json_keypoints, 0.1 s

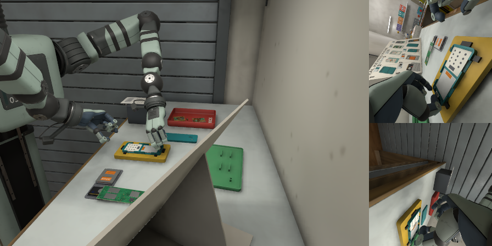R 333 86 55, 74 21 -64, -28 96 -1, 28, tips 13 11 90, 13 67 92, 5 37 62, -8 34 55. L 465 130 27, 34 3 -94, -30 95 -9, 6, tips 15 -27 90, 15 -53 92, 5 -37 62, -8 -34 55. Base. Camera 773 -390 376, -37 83 -41, 91 41 1
{"right": {"points": [244.7, 60.8, 132.4, 340.1, 62.6, 55.7, 326.6, 108.9, 55.2], "thumb": [13.0, 11.2, 90.4], "index": [13.2, 67.4, 91.9], "middle": [5.0, 36.5, 62.3], "ring": [-8.2, 33.6, 55.3]}, "left": {"points": [423.8, 127.3, 139.7, 461.2, 142.5, 26.0, 469.0, 118.2, 28.2], "thumb": [14.8, -26.5, 90.3], "index": [14.7, -52.8, 92.0], "middle": [5.5, -36.6, 61.9], "ring": [-8.4, -34.3, 54.8]}, "base": [0.0, 0.0, 0.000]}

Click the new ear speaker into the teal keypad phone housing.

{"right": {"points": [244.7, 60.8, 132.4, 340.1, 62.6, 55.7, 326.7, 109.0, 55.2], "thumb": [13.3, 10.7, 90.2], "index": [13.2, 67.5, 91.9], "middle": [5.0, 36.4, 61.8], "ring": [-8.3, 33.6, 55.4]}, "left": {"points": [428.4, 128.7, 141.0, 461.2, 141.3, 25.7, 467.8, 120.5, 27.4], "thumb": [14.8, -29.0, 90.3], "index": [15.7, -48.3, 92.0], "middle": [5.5, -36.3, 61.4], "ring": [-8.4, -34.3, 55.0]}, "base": [-0.2, -0.2, 0.000]}
